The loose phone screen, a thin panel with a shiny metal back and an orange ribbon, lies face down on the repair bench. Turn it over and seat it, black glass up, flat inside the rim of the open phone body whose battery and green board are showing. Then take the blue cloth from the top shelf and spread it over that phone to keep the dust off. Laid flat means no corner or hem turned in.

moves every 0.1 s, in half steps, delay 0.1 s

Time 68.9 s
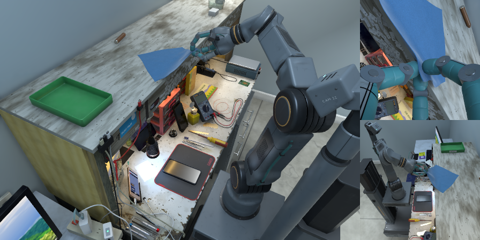C543 R519602447423555531506458591000t500494643i510506643m497503642e574586353

R556406477491508479500
R559410477491510479500
R562416473490514481500
R564422473490520481500
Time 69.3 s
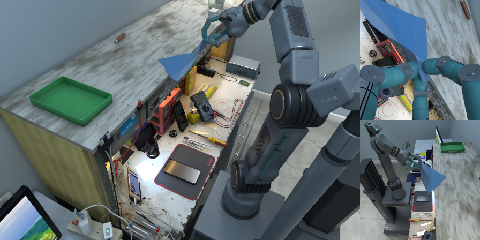C543 R528588444430565530504462592000t500494643i510506643m497503642e572585357

R569428471489526483500
R569436471489530483500
R562452466487532481500
R548472462486534480500
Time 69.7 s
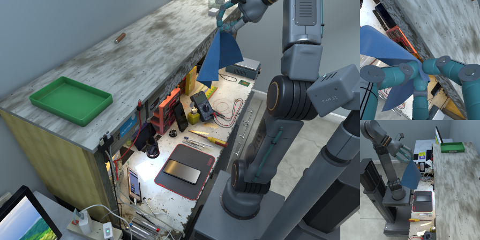C543 R540575439442574534512466593000t500494643i510506643m497502642e571584363

R526500451483534480500
R501528443478532479500
R480554434476530479500
R468572429473530480500
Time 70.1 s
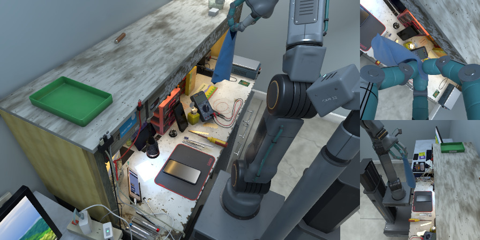C543 R546572433454581537524472593000t500494643i510506643m497502642e572584362

R463582427473530480500
R461586425474530478500
R458588425474528478500
R455588426471528478500
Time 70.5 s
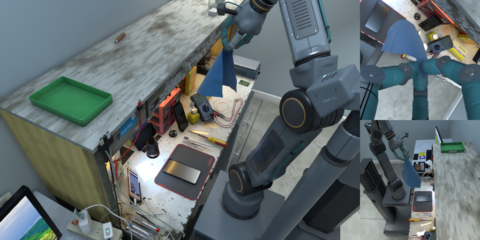C543 R542583422469590531537481591000t500494643i510506643m497502642e581586354

R455588426471528478500
R457586424471530478500
R461580420474530481500
R464570412474532484500
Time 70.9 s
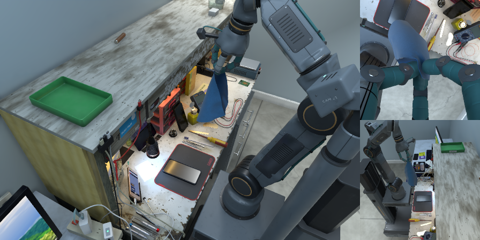C543 R535599409486597519550490586000t500494643i510506643m497502642e591587358

R472554403476534488500
R478540395479536490500
R485528388481536495500
R490518382484536497500
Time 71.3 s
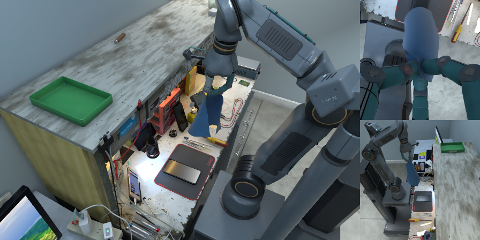C543 R530609394496600509564495577000t500494643i510506643m497502642e595587364

R493514379484538497500
R493510379484538497500
R493510387484536497500
R494508398486532498500
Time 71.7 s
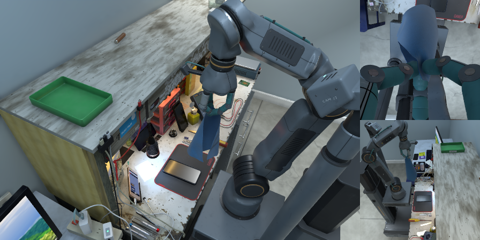C543 R529611376499600502578499563000t500493643i510506643m497502642e598587372

R496506421488524498500
R497504442490518499500
hold
R499500483
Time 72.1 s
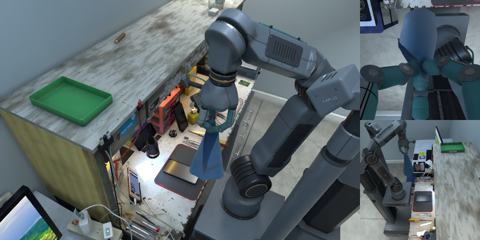C543 R528613363500600497585501552000t500493643i510506643m497502642e596587378

hold
hold
hold
hold
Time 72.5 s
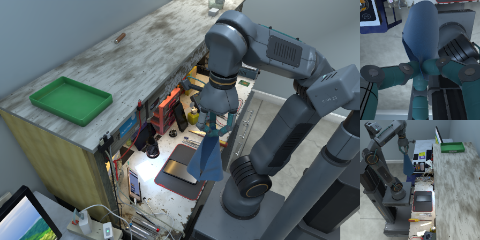C543 R528613360500600495587502549000t500493643i510506643m497502642e596587379

hold
hold
hold
hold
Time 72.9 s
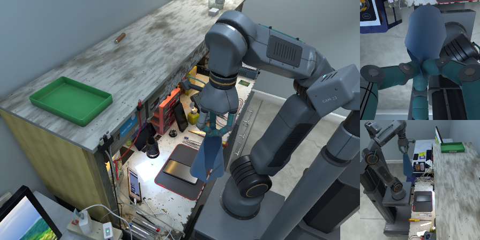C543 R528613360500600495587503549000t500493643i510506643m497502642e596587378

hold
hold
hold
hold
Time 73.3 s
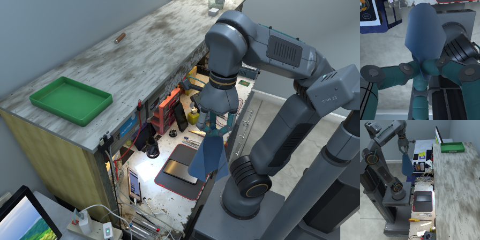C543 R528613360500600495587503549000t500494643i510506643m497502642e596587379

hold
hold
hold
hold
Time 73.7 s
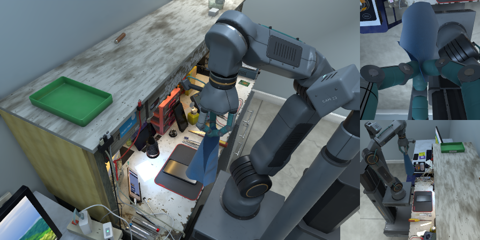C543 R528613360500600495587503549000t500493643i509506643m497502642e596587378

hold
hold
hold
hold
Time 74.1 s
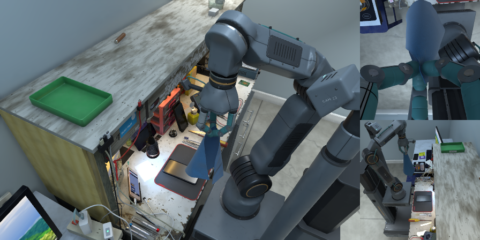C543 R528613360500600495587503549000t500493643i508506643m497502642e596587378

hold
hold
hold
Rt500525481
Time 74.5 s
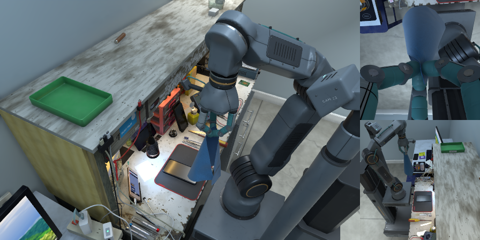C543 R528613360500600495587503549000t500493643i508506643m497501642e596587378

hold
hold
hold
hold
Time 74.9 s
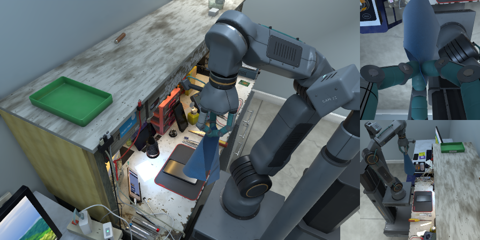C543 R528613360500600495587503549000t500493643i508506643m497501642e596587378

hold
hold
hold
hold
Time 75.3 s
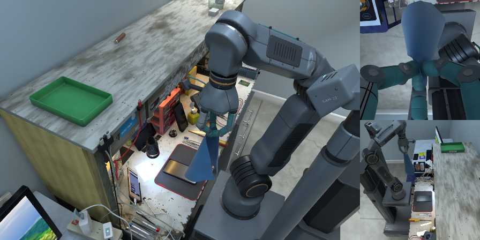C543 R528613360500600495587503549000t500493644i508506643m496501642e596587378

hold
hold
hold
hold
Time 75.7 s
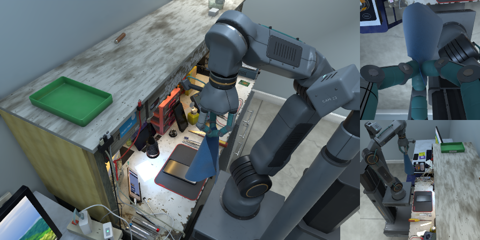C543 R528613360500600495587503549000t500493644i508506643m496501642e596587378

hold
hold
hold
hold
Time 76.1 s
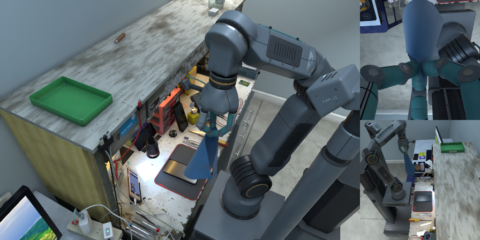C543 R528613360500600495587503549000t500493644i508506643m496501642e596587378

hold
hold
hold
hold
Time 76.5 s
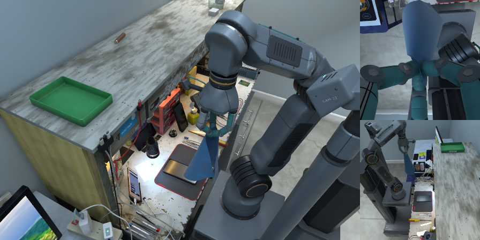C543 R528613360500600495587503549000t500493644i508506643m496501642e596587378

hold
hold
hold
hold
